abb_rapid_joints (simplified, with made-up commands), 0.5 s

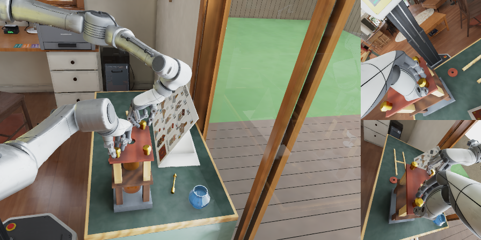R joints 52 72 -74 133 55 -40 21, 510 -180 286, 0 0 -100, 50 86 0, 23, tips 15 31 134, 26 70 136, 7 69 135, -11 47 60. L joints 81 10 -72 54 112 -105 -119, 607 -39 285, 0 0 -100, 100 -1 0, 23, tips 15 -30 134, 26 -68 135, 7 -70 136, -11 -47 60. Torso joints 923. Base. Camera 518 -844 866, 23 79 -57, 97 -21 9
T_ROB_R: MoveAbsJ [52.1,72.1,-74.0,132.8,55.5,-40.4,21.2], v10, fine, tool0;
T_ROB_R: g_MoveTo 22.5;
T_ROB_R: Set_thumb [15.3,30.8,134.5];
T_ROB_R: Set_index [26.3,70.0,135.6];
T_ROB_R: Set_middle [6.6,69.0,135.1];
T_ROB_R: Set_ring [-10.9,46.9,60.3];
T_ROB_L: MoveAbsJ [80.9,10.5,-71.8,54.3,111.9,-104.7,-119.2], v10, fine, tool0;
T_ROB_L: g_MoveTo 22.8;
T_ROB_L: Set_thumb [15.2,-29.9,134.2];
T_ROB_L: Set_index [26.0,-68.3,135.3];
T_ROB_L: Set_middle [7.1,-69.5,135.8];
T_ROB_L: Set_ring [-11.1,-46.9,60.4];
Set_torso [922.7];
Set_base [0.0,0.0,0.0];

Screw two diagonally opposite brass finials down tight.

T_ROB_R: MoveAbsJ [65.7,68.1,-77.6,120.1,107.0,-47.2,-47.4], v150, fine, tool0;
T_ROB_R: g_MoveTo 32.3;
T_ROB_R: Set_thumb [14.3,25.7,134.1];
T_ROB_R: Set_index [26.1,74.5,135.6];
T_ROB_R: Set_middle [6.6,74.4,135.1];
T_ROB_R: Set_ring [-10.9,43.3,68.4];
T_ROB_L: MoveAbsJ [75.5,23.7,-69.3,72.5,114.7,-80.6,-81.5], v150, fine, tool0;
T_ROB_L: g_MoveTo 32.1;
T_ROB_L: Set_thumb [14.2,-25.9,134.2];
T_ROB_L: Set_index [25.1,-74.8,135.4];
T_ROB_L: Set_middle [7.1,-74.6,135.8];
T_ROB_L: Set_ring [-11.0,-43.3,68.5];
